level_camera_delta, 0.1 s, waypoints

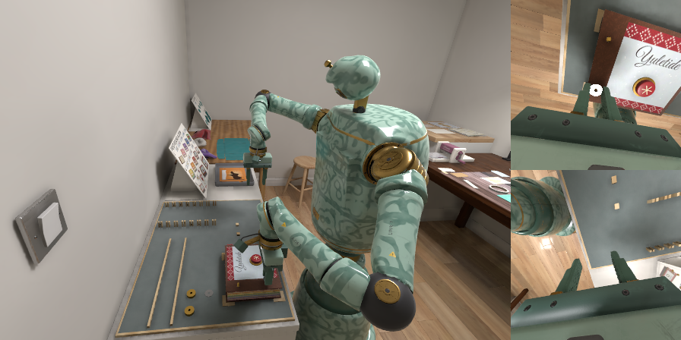R 27 492 947, -1 100 0, -99 -1 -13, 54. L 63 578 533, 0 100 -1, -14 1 99, 21. Base. Camera 1462, 2 42 91, 100 -5 0

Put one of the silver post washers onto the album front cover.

R500500499 L506502501500501499479 B500500500
